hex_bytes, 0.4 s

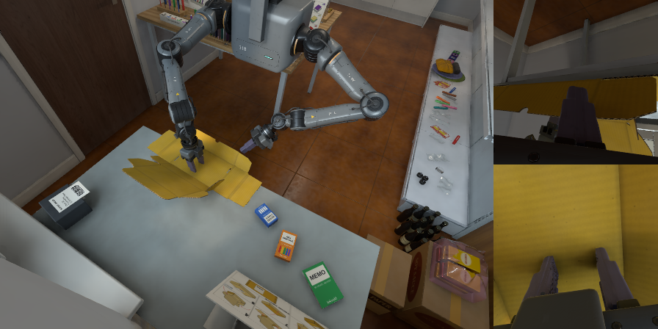R -166 919 699, 13 99 -8, -52 0 -85, 46. L 41 884 770, -72 64 -25, 31 -2 -95, 0. Base. Camera 1705, 5 79 61, 100 -6 0

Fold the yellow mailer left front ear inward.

80080080080080080082B81EB128359B48E696CFFF800800800
